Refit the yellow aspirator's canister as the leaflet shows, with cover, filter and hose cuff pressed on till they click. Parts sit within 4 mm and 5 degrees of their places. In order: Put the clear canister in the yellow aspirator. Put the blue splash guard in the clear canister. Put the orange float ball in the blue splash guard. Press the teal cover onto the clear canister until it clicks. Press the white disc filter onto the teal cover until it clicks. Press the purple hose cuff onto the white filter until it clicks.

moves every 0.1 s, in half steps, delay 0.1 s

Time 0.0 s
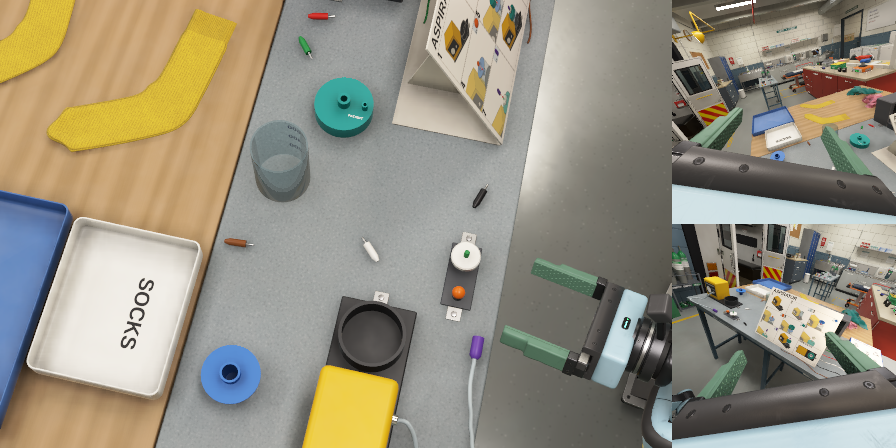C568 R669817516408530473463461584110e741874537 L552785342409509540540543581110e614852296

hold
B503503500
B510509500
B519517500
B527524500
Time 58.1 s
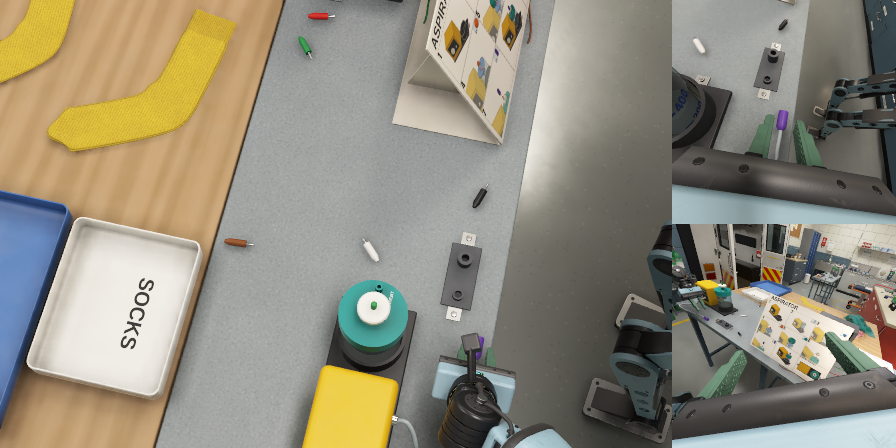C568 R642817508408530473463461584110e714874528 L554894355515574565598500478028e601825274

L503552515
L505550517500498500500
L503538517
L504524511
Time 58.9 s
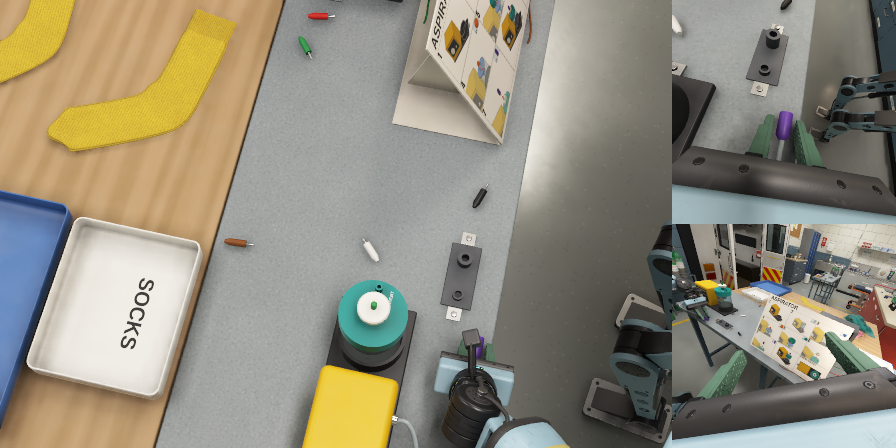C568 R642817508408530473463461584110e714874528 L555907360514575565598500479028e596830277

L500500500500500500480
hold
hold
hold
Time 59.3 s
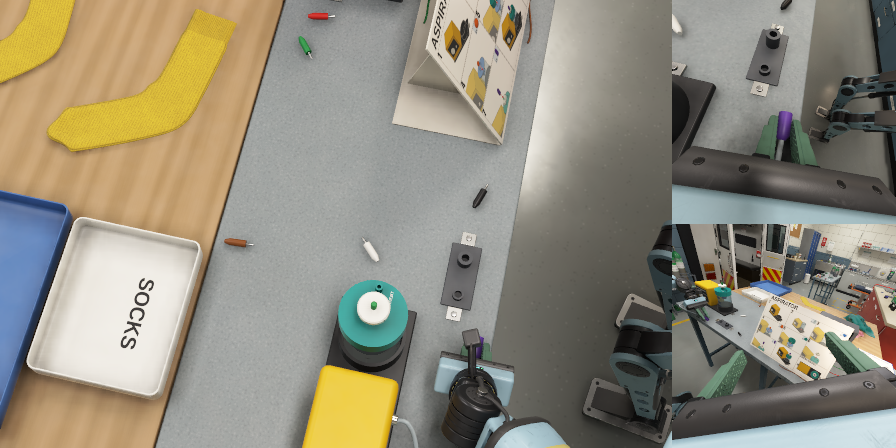C568 R642817508408530473463461584110e714874528 L555907360514575565598500479018e596830277

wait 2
L500492500
L500480500
L500464500498500502500
L498450500495502503500
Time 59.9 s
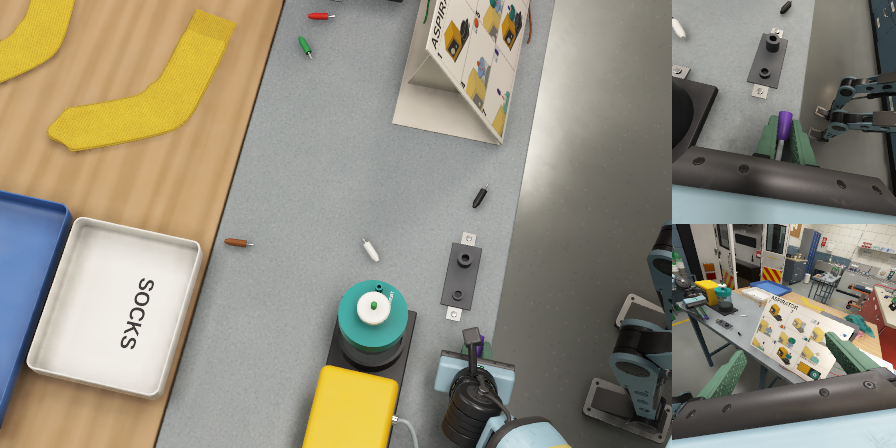C568 R642817508408530473463461584110e714874528 L555904360514575565598500479018e597829277

L496432501486508510500
L495420505477512516500
L490414508467516523500
L488412508461518525500
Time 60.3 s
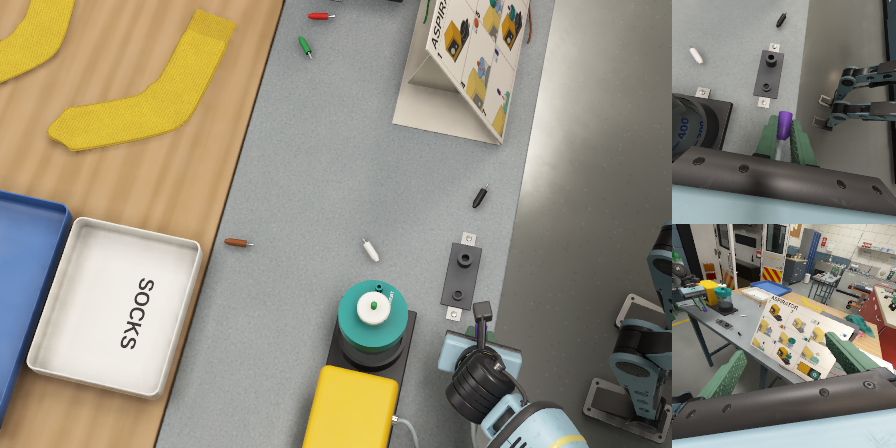C568 R642817508408530473463461584110e714874528 L554891361511582556596505474018e599826275

L485408505459518527500
L483406505456518529500
L481406507456520529500e423510553
L476406508456520529500e417502564
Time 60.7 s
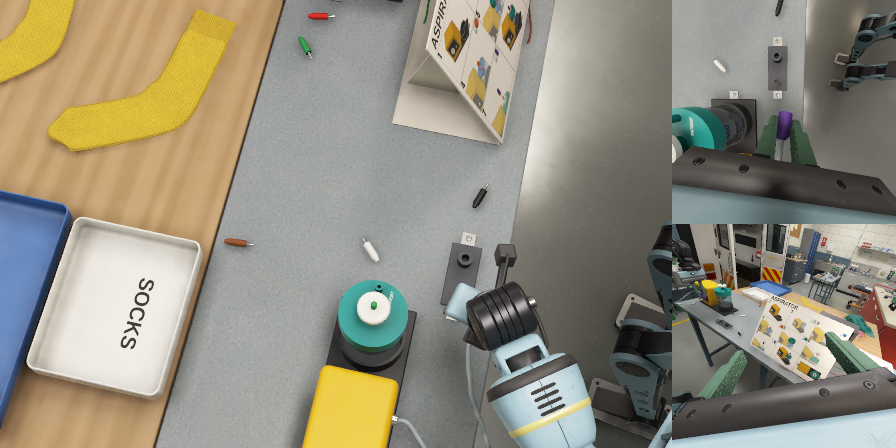C568 R642817508408530473463461584110e714874528 L551868362496597524589514457018e590828280

L468402510456520529500e415488574
L461404511459520527500e423474580
L463418512466516522500e443458567
Re500500500 L468434510471514517500e467440547
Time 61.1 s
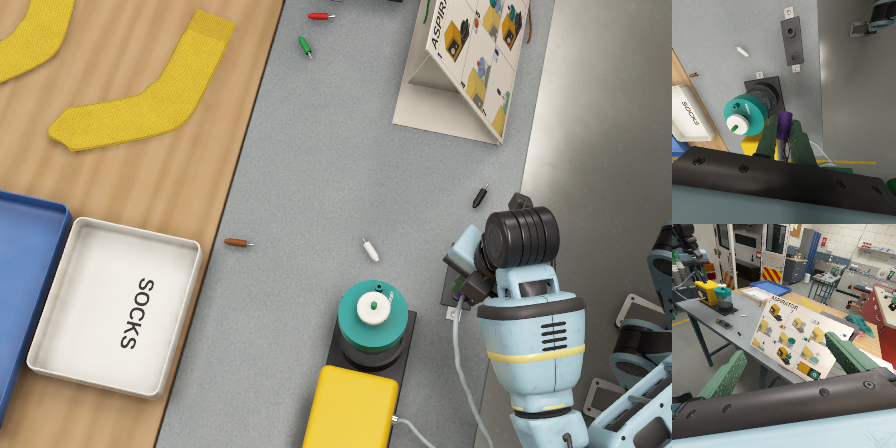C568 R642817508408530473463461584110e714874529 L543847364477597496578516440018e573825296

Re498500500 L470440507472512517500e486422534
L468436508472512519500e496408532
L464426510470514521500e502406535
L459416511467516523500e507406540
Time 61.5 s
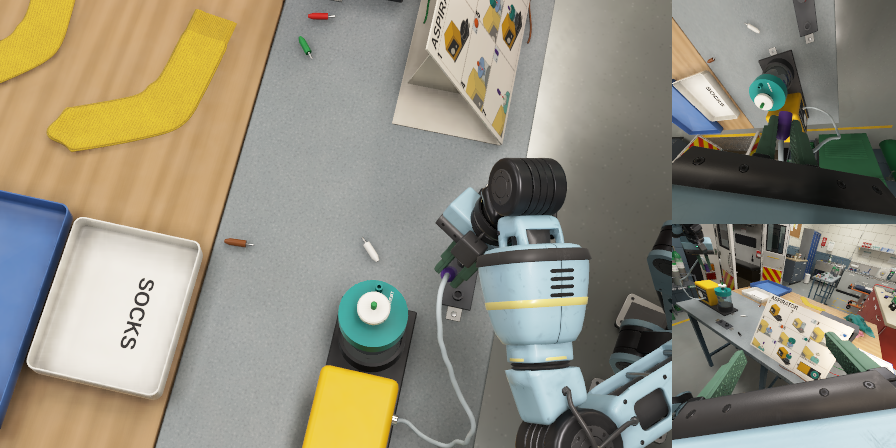C568 R642817508408530473463461584110e714874529 L537835366465592481572513432018e569809305

L457410513465516524500e512408545
L455404514463516526500e515412550
L463416514467514523500e515434541
L472436509474512518500e511458530
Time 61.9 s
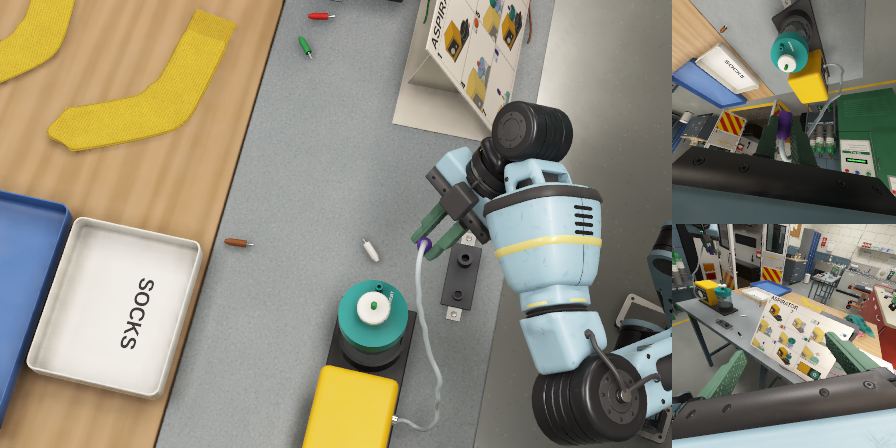C568 R642817508408530473463461584110e714874529 L527813369445575462560504420018e571789314

L483462505484508511500e507478518
L493486503
L496514499
L491538494
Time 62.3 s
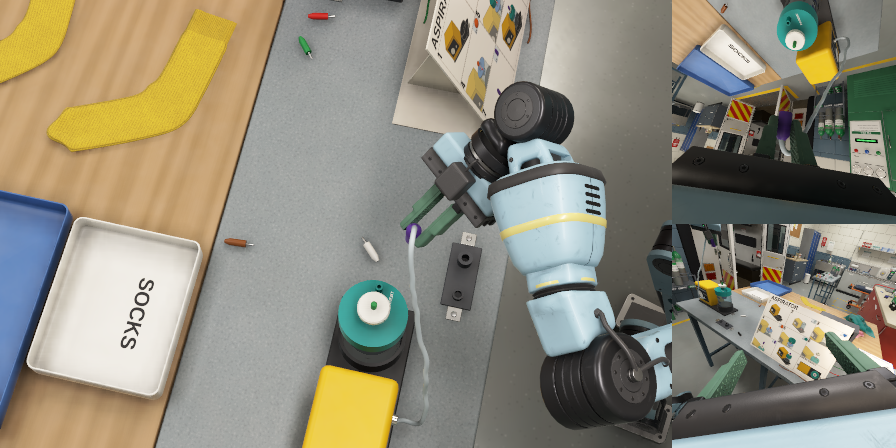C568 R642817508408530473463461584110e714874529 L524807370439567458557500418018e573784318

L482570489
L476594486
L473608481
L471614479e487546481
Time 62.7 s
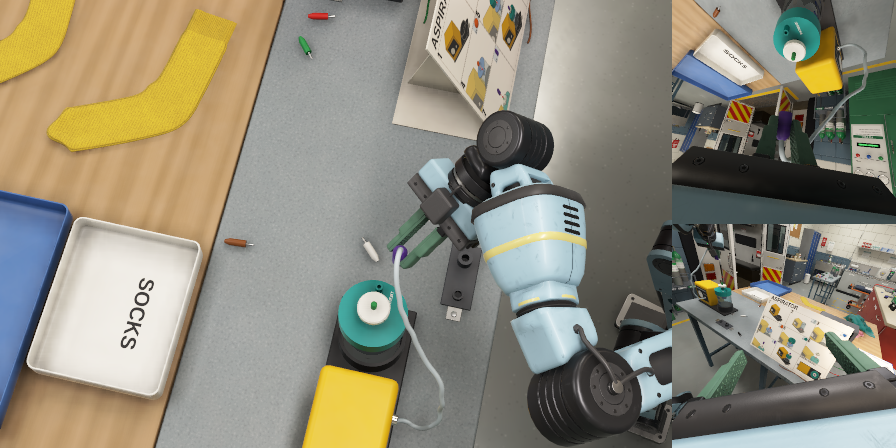C568 R642817508408530473463461584110e714874529 L519824367439567458557500418018e570791315

L473610481e488542486
L477598484e488542490
L482572489e491532492
L489544492e497516495
